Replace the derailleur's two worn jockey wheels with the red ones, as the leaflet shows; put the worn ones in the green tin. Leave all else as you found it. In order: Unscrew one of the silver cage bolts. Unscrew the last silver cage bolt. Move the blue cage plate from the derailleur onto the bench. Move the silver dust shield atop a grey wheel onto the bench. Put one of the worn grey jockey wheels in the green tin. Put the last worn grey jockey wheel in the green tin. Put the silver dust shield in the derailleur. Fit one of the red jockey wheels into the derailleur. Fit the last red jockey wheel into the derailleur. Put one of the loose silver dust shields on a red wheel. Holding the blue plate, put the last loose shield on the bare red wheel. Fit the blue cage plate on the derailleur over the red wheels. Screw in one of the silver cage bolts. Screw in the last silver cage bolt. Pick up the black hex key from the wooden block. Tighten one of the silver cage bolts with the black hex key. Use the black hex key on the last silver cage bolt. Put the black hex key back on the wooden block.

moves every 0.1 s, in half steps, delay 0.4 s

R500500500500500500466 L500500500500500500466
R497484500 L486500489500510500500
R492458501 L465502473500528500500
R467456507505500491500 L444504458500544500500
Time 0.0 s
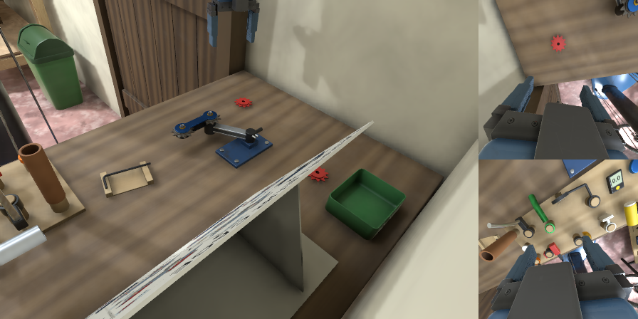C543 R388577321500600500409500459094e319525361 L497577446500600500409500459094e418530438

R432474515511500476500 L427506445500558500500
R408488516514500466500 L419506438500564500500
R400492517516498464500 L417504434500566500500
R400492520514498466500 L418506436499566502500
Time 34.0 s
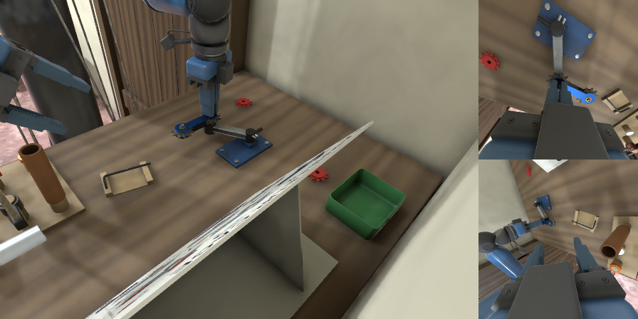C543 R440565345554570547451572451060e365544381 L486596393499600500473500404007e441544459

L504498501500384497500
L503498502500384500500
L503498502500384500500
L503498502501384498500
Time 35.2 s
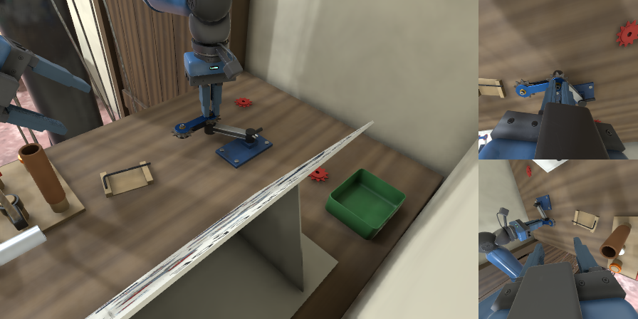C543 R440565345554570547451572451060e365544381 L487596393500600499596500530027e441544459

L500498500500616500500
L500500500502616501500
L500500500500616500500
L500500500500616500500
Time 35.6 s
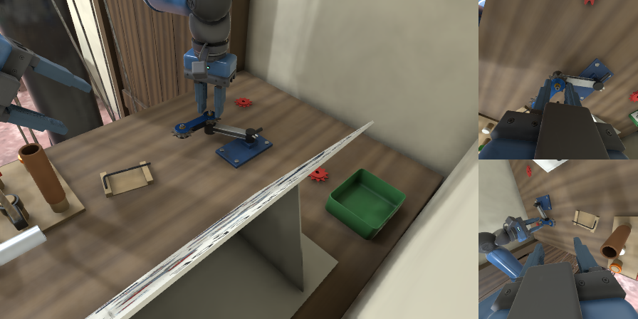C543 R440565345554570547451572451060e365544381 L487596393500600500585500447030e441544459

L499500502500616500500
L499500502500616500500
L500500500500616500500
L500500500500618500500
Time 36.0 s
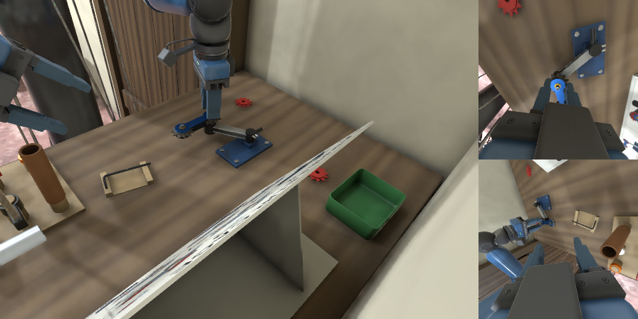C543 R440565345554570547451572451060e365544381 L487596393500600500512500401030e441544459

L500498500500618500500
L500498500500616500500
L500500500500616500500
L500500500500616500500
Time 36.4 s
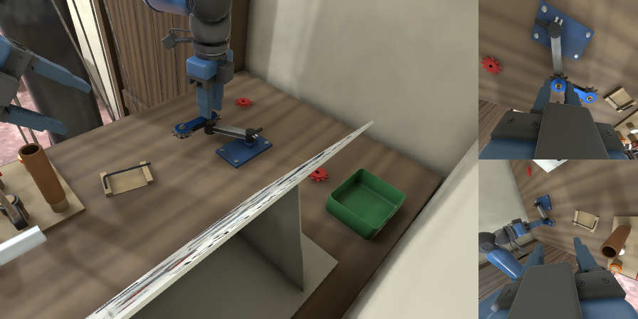C543 R440565345554570547451572451060e365544381 L487596393500600500430500428030e441544459

L500500500500616500500
L500500500500616500500
L500500500500618500500
L500498500498616499500
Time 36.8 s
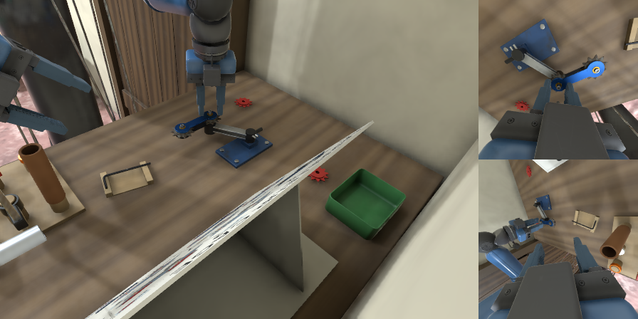C543 R440565345554570547451572451060e365544381 L487596393500600500401500510030e441544458

L500498500498616499500
L499500502500616500500
L500500500500616500470
L500500500500618500500
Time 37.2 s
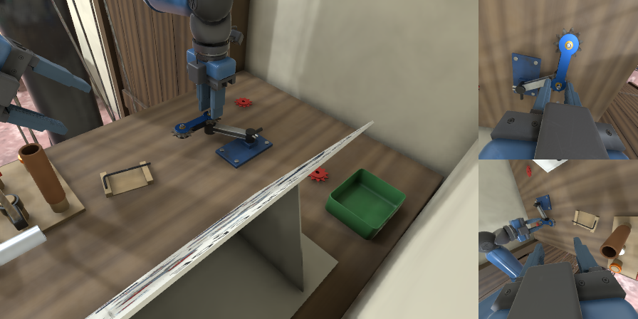C543 R440565345554570547451572451060e365544381 L487596393500600500446500584030e441544459

L500500500500608500500
L500500500500566500500
L500498500500524500500
hold
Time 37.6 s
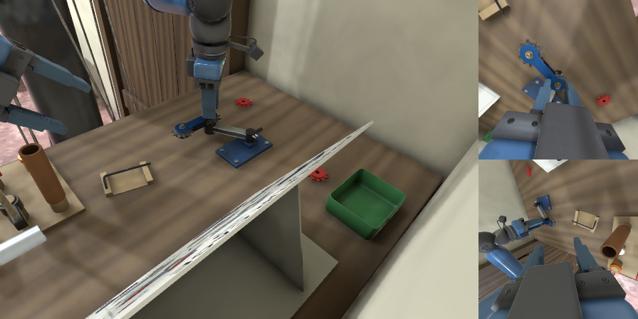C543 R440565345554570547451572451060e365544381 L487596393500600500532500595030e441544458

hold
hold
hold
L502498501500450500500
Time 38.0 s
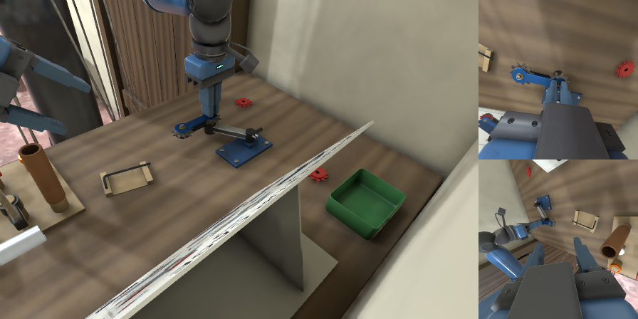C543 R440565345554570547451572451060e365544381 L487596393500600500568500574008e441544458

L502498501501400498500
L502498501501384498500
L502498501500382500500
L502498501500382500500
L500498500500384500500
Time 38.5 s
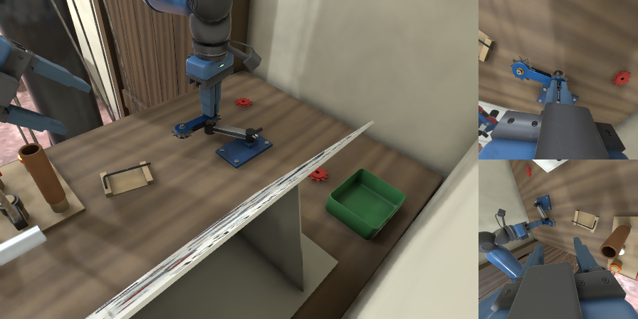C543 R440565345554570547451572451060e365544381 L487596393500600500536500593007e441544458

L500500500501384498500
L500500500500382500500
L500500500500384500500
L501500498500384500500
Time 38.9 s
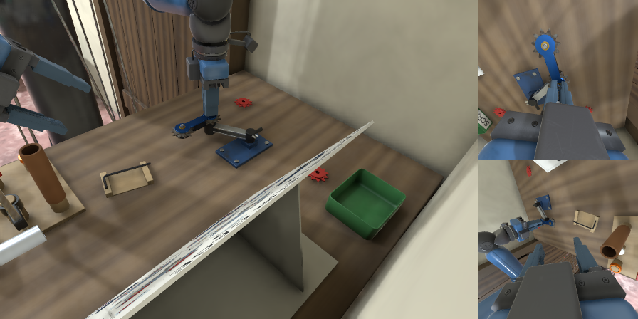C543 R440565345554570547451572451060e365544381 L487596393500600500449500586007e441544459

L501500498500384500500
L503500500500382500500
L503500500500384500500
L503500500500384500500
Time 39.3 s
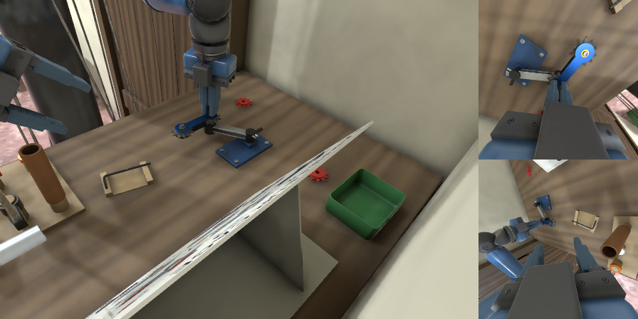C543 R440565345554570547451572451060e365544381 L486596393500600500401500514007e441544459

L503500500500384500500
L503500500500384500500
L503500500501384498500
L503500500501382498500
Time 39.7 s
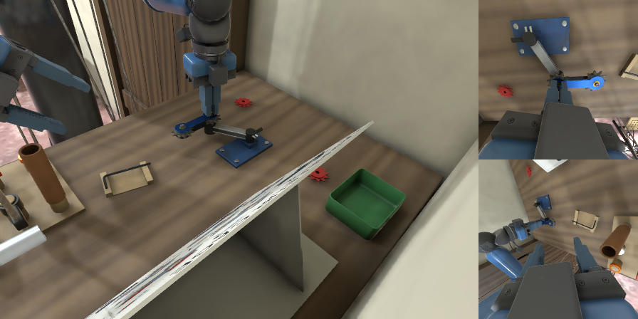C543 R440565345554570547451572451060e365544381 L486596393500600500427500431007e441544459

L503500500498382499500
L503500500498384499500
L503500502500384500500
L503500502500384500500
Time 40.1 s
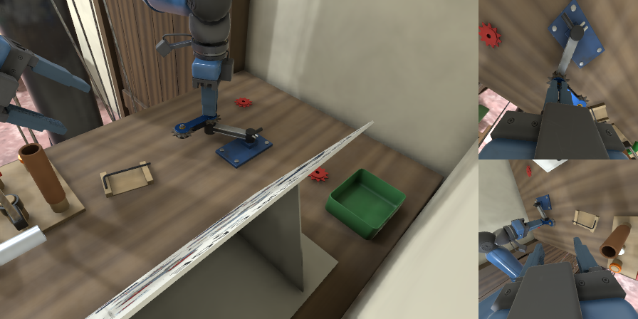C543 R440565345554570547451572451060e365544381 L486596393500600501508501400007e441544458

L503498502501382498500
L503496502501384498500
L502494501500384500500
L502494501500392500500
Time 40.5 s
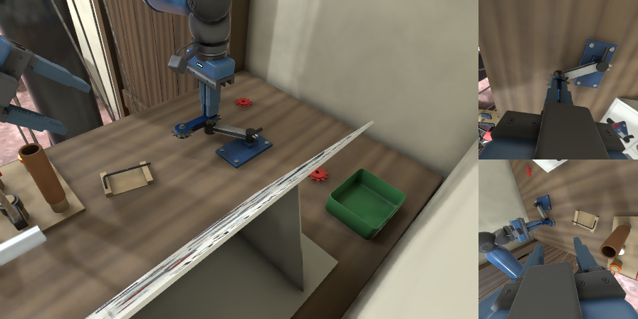C543 R440565345554570547451572451060e365544381 L486596393499600500583500444007e441544459

L502496501500434500500
L502498501501476498500
hold
hold
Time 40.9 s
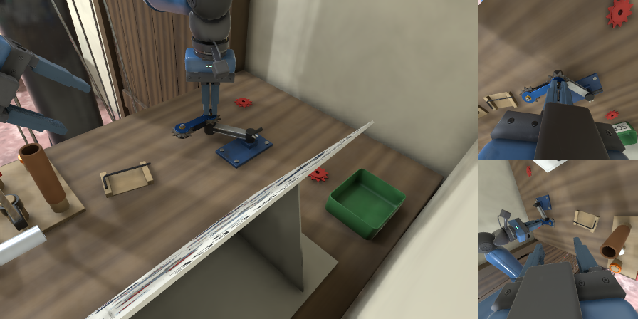C543 R440565345554570547451572451060e365544381 L487595393500600500596500528007e441544459

L500504503500502500500
L500506503500502500519
hold
hold
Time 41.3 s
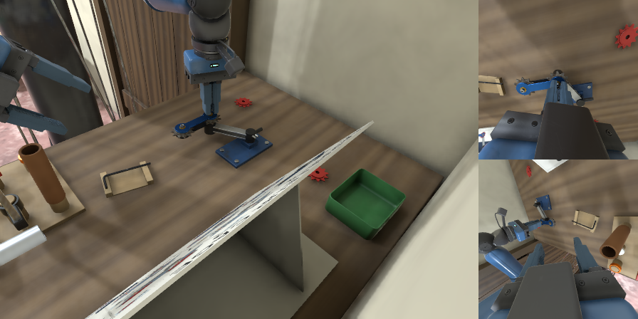C543 R440565345554570547451572451060e365544381 L487595393500600500593500538007e441544458

hold
R502500501500502503500 L500496500500500500536
R511508511506514515500 L502478504500504500500
R523516526511530531500 L507462511500516500500
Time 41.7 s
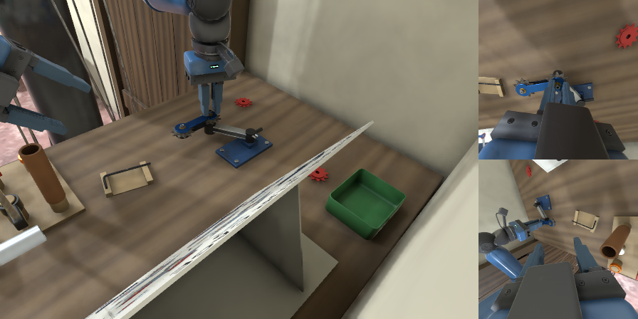C543 R440565345554570547451572451060e365544381 L487596393500600500593500537026e441544459

R533526539515548545500 L516470525500546500500
R542532546516564554500 L523486539500574500500
R547532550514572557500 L528496545500586500500
R547532550512574556500 L531498548500588500500
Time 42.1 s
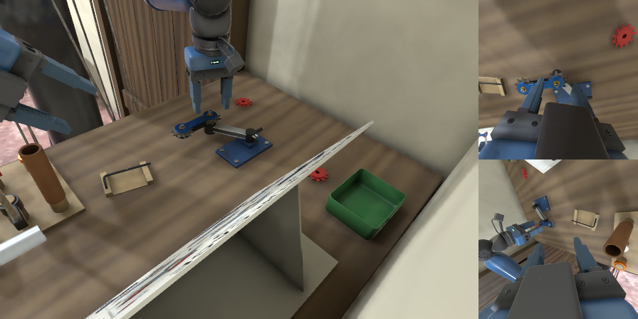C543 R443567348550574545437567460060e365544382 L487591394500600500595500532062e441544459

R546532549509578550500 L531496548500588500500
R547532547504580547500 L530496546503590500500
R546532549502582542500 L530498546501590498500
R546530549499586540500 L531498548500590500500
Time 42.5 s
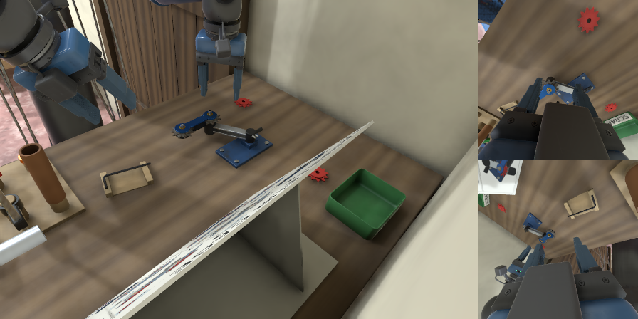C543 R453574359535588531406534509060e366544380 L493589404500600499596500472062e438544460

R544530550493586538500 L533496549501592498500
R544528550490584533500 L533496549501594498500
R539524541489576524500 L530498549500592500500
R528516530489556517500 L530498549500592500500
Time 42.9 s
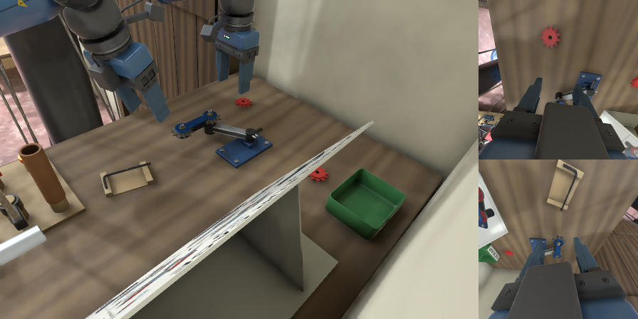C543 R463581369518597515425503566060e377544377 L500589414499600499556500417062e436544459

R516508518493534509500 L530496549501594498500
R507504508498516503500 L531496548501592498500
L528496542503584500500
R500498500 L520496533503562500500
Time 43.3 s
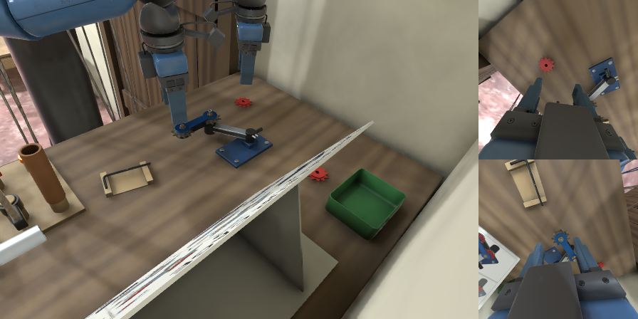C543 R472587379502600501470499596060e392541379 L508588425500600499488499401062e436544457

R500498500500500500500 L513498523501540498500
L505500509500520500500
hold
R500500500
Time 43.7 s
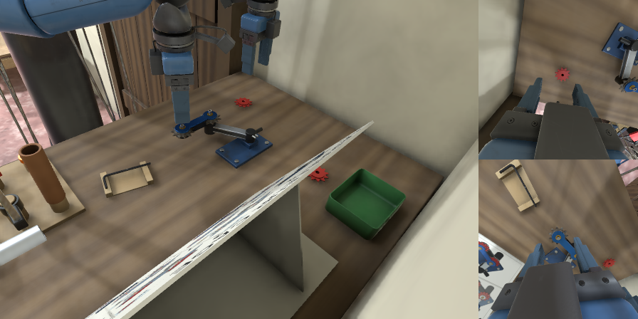C543 R473587380500600500477500597060e393540380 L514587434500600500433500425062e438544455

hold
R500506500500500500461 L500500500
R500526500
R500542500
R499536502
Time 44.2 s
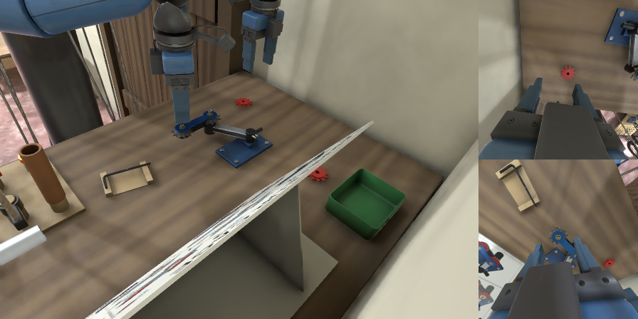C543 R473587380500600500477500597060e393540380 L514587436500600500427499432062e438544455

R499526502
R500522500
R500518500
hold
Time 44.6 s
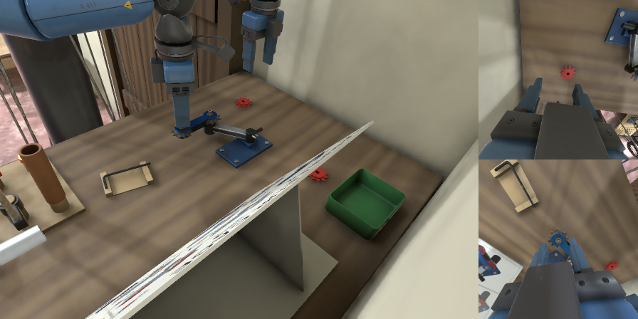C543 R473594380500600500477500597028e393540380 L514588436500600500427500432062e438544455

hold
hold
R500500500
R500496500500500500479
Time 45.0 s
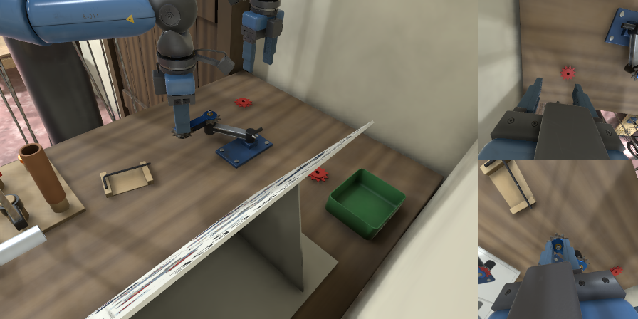C543 R473597380500600500477500597021e393540380 L514587436500600500427500432062e438544455

R500494500
hold
hold
hold
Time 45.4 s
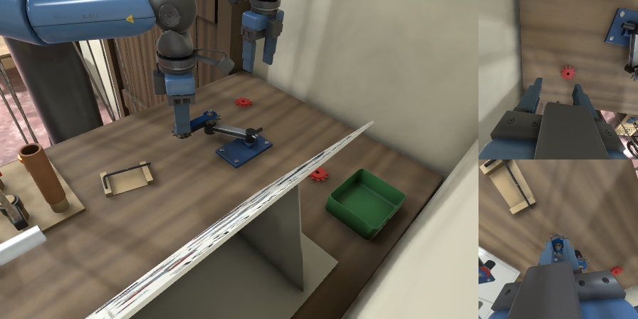C543 R473597380500600500477500597021e393540380 L514588436500600500427500432062e438544455

hold
hold
hold
R499500502502450501500
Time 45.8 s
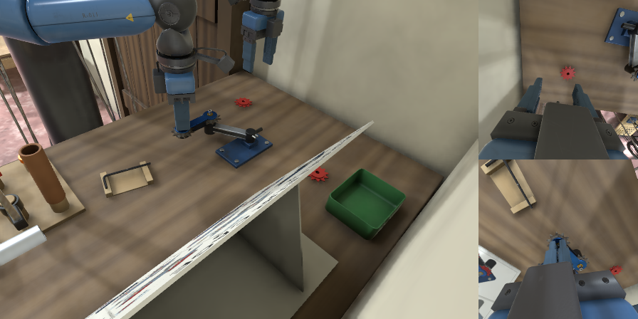C543 R473597380500600500477500597007e393540380 L514588435500600500427500432062e438544455

R499500502502400501500
R499500502500386500500
R498498499500386500500
R498498499500384500500
R500498500500384500500
R500498500500386500500
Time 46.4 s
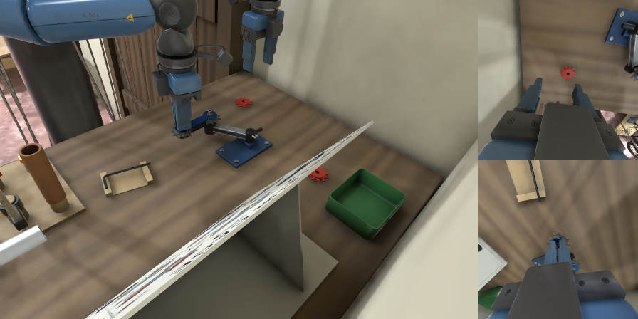C543 R473597380500600500434500575007e393540380 L514588436500600500427500432062e438544455

R500498500500384500500
R500498500500384500500
R500498500500384500500
R500498500500384500500
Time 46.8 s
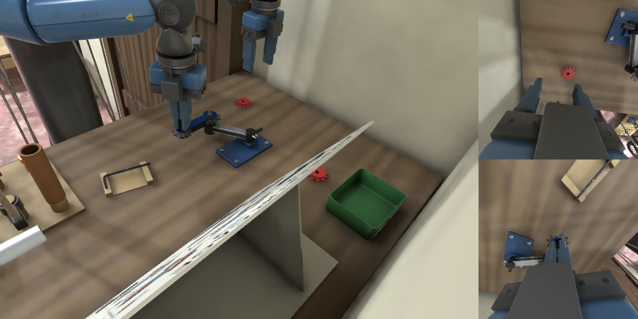C543 R473597380500600500400500497007e393540380 L514588436500600500427500432062e438544455

R500498500500384500500
R500498500500384500500
R502498501500384500500
R502498501500384500500
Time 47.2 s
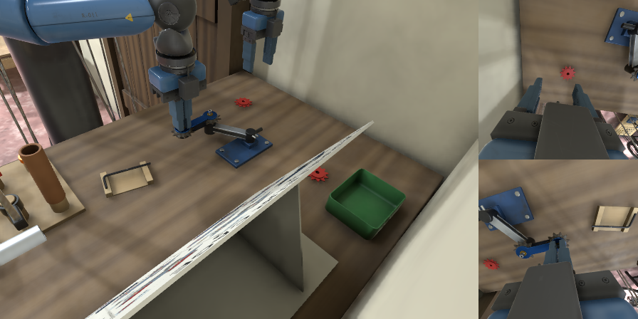C543 R473597380500600500440500420007e393540380 L514588436500600500427500432062e438544455

R502498501500384500500
R500498503500386500500
R500498503500386500500
R500498503501384498500
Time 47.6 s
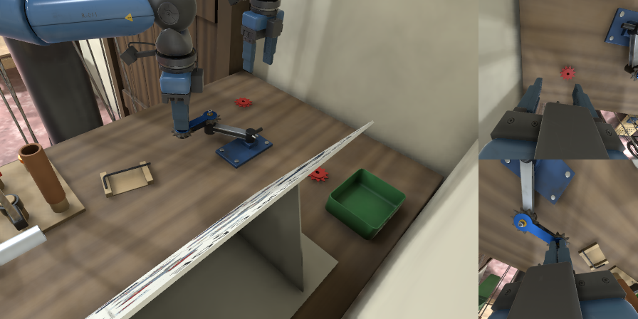C543 R473597380500600500525500403007e393540380 L514588435500600500427500432062e438544455

R500498503503384500500
R500498503500384500500
R500498503500384500500
R500498503500384500500
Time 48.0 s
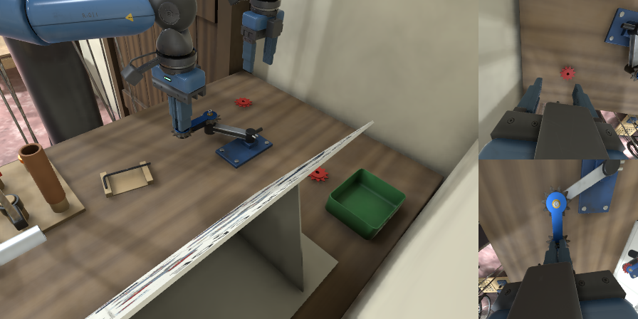C543 R473597379500600500590500457007e393540380 L514588435500600500427500432062e438544455

R498498503500384500500
R498498503502384501500
R498498503502392501523
R498498503500430500500
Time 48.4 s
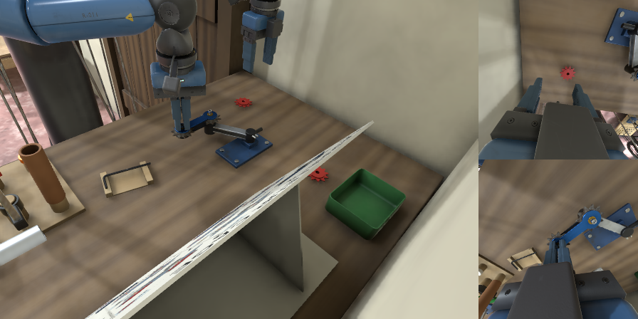C543 R473597379500600500590500544007e393540380 L514588435500600500427500432062e438544455

R498498503500478500500
R498498503502540501500
R499500502502592501500
R498500499500614500500
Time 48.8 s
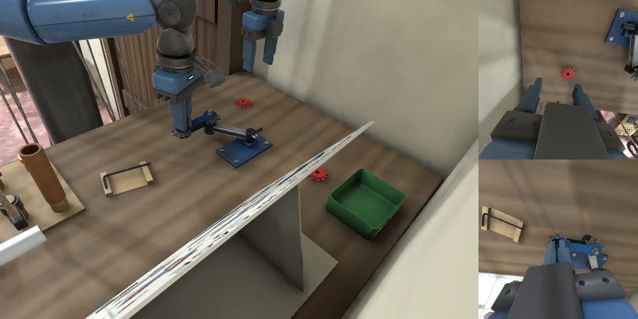C543 R473597380500600500530500596007e393540380 L515588435500600500427500432062e438544455

R501500498500618500500
R500500500500616500500
R500500500500616500500
R500500500500616500500
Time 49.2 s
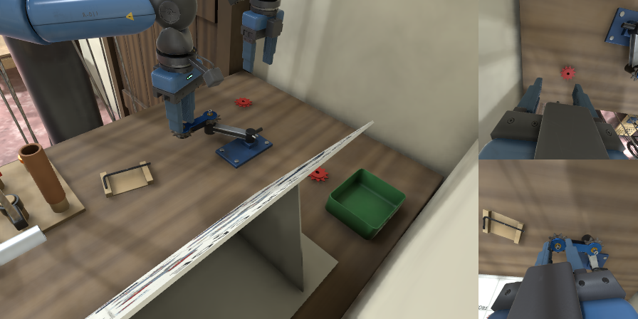C543 R473596380500600500565500576030e393540380 L514588436500600500427500432062e438544455

R498500499500616500500
R498500499499616502500
R500500500499616502500
R502498501500616500500
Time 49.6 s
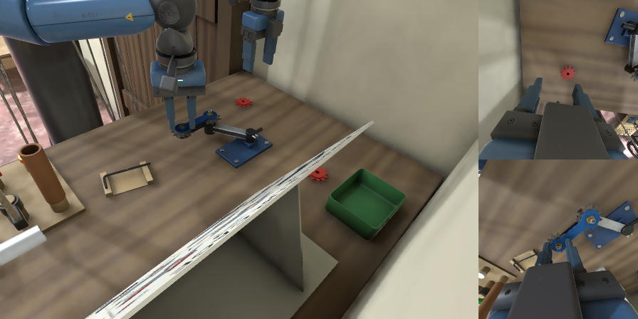C543 R473596380500600500600500496030e393540380 L514588436500600500427500432062e438544455

R500498500500616500500
R499500502500618500500
R499500502500618500500
R500500500500616500500
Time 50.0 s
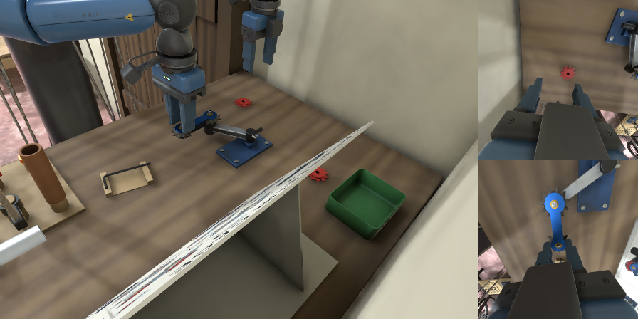C543 R473597380500600500560500420030e393540380 L514588436500600500427500432062e438544455

R500500500500616500500
R500498500500616500500
R500498500500616500500
R500500500500616500500
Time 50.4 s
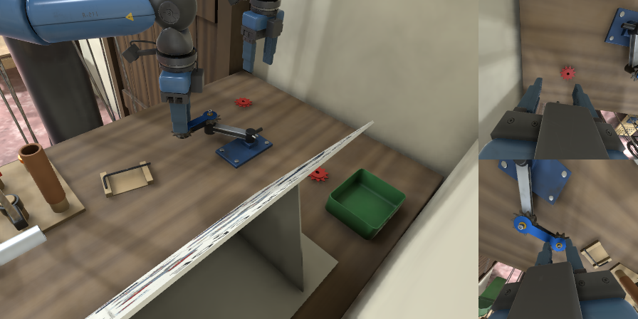C543 R473596380500600500474500403030e393540380 L514588436500600500427500432062e438544455

R498500499500616500500
R498500499500616500500
R500500500500616500500
R500500500500616500500
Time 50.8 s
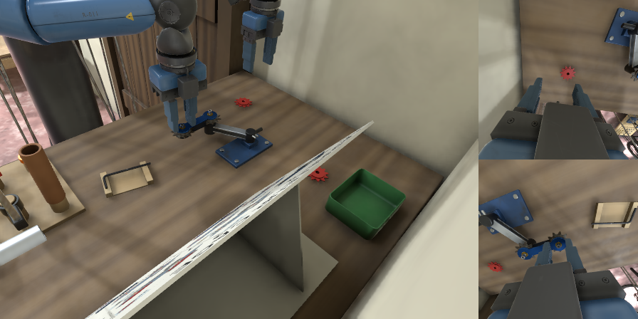C543 R473596380500600500408500460030e393540380 L514588436500600500427500432062e438544455

R500498500500616500470
R500498500500616500500
R500500500500608500500
R500500500500568500500
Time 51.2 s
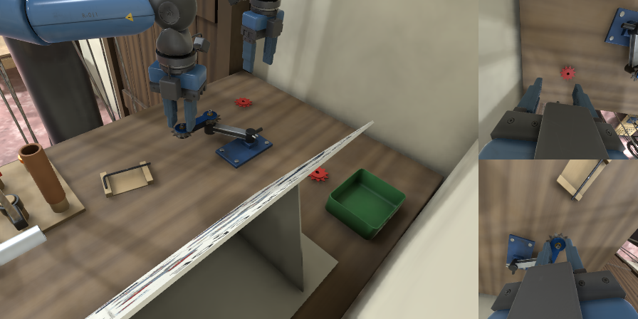C543 R473596380500600500411500546030e393540380 L514588436500600500427500432062e438544455

hold
hold
R499500502
hold
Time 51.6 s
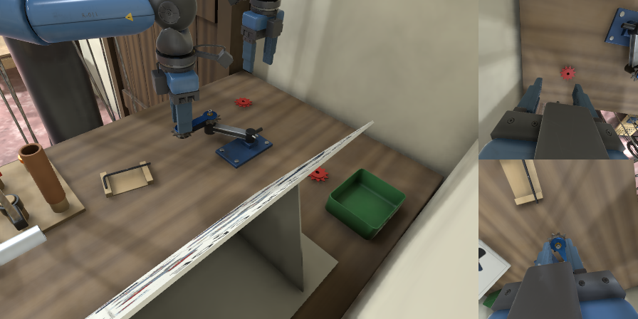C543 R473596380500600501473499596021e393540379 L514588436500600500427500432062e438544455

hold
R499500502500450500500
R499500502500402500500
R499500502500386500500
R499500502500384500500
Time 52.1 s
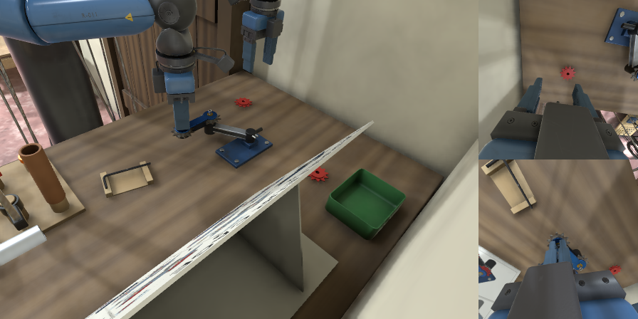C543 R473596380500600500477500597007e393540379 L514588435500600500427500432062e438544455

R499500502500384500500
R499500502500384500500
R499500502500384500500
R499500502500384500500
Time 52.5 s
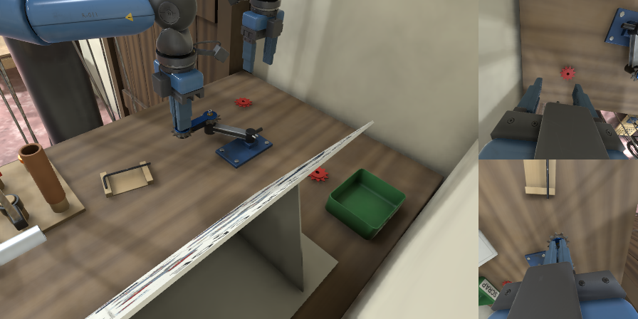C543 R473596380500600500420500560007e393540380 L514588435500600500427500432062e438544455

R499500502500384500500
R499500502502384501500
R499500502502384501500
R499500502500384500500
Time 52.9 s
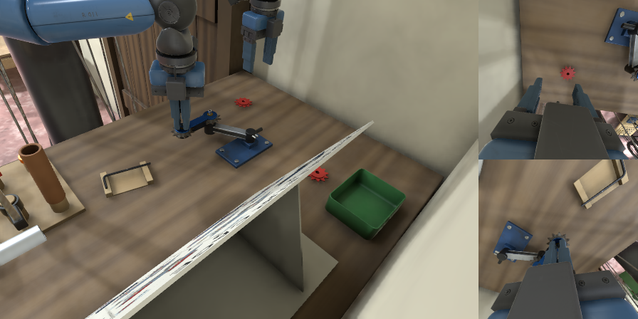C543 R473596380500600500403500475007e393540380 L514588435500600500427500432062e438544455

R499500502500384500500
R499500502500384500500
R499500502500384500500
R499500502500384500500
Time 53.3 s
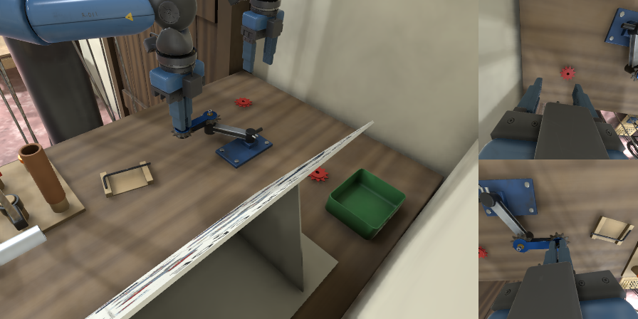C543 R473596380500600500459500409007e393540380 L514588435500600500427500432062e438544455

R499500502500384500500
R499500502500384500500
R500500503500384500500
R500500503500384500500
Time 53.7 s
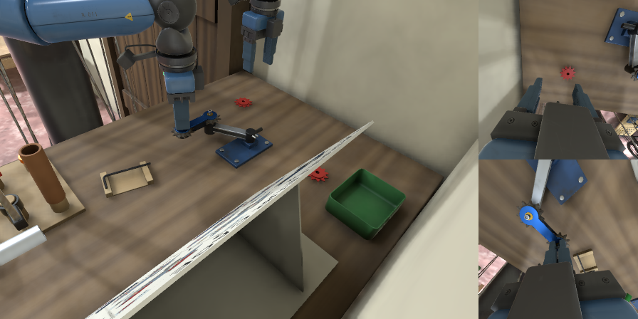C543 R473596380500600500545500411007e393540380 L514588435500600500427500432062e438544455

R500500503500384500500
R500500503500384500500
R500500503500384500500
R500500503500384500500
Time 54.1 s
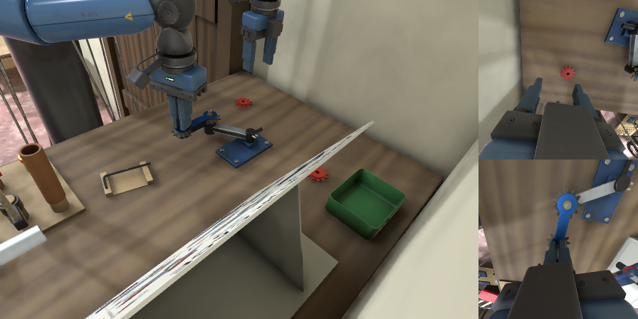C543 R473596380500600500598500479007e393540380 L514588435500600500427500432062e438544455

R500500503500384500500
R500500503502392501523
R500502503502430501500
R500502503500480500500
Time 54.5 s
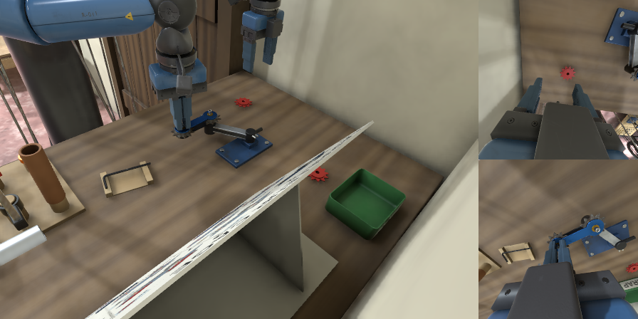C543 R473596380500600500578500563007e393540380 L514588435500600500427500432062e438544455

R500500503501542498500
R500498500501592498500
R498498499500614500500
R498500499500616500500
